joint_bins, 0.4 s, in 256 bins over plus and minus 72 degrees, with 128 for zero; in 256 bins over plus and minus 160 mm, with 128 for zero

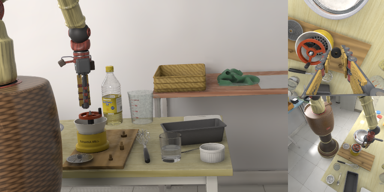R joints -15 57 3 84 0 35 62, 690 181 186, 0 0 -100, 72 69 0, 27. Torso joints 400. Base. Camera -827 -961 595, 85 49 -21, 49 -87 -6

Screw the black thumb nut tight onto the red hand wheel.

129 122 131 132 128 126 46 40 128 128 128 128
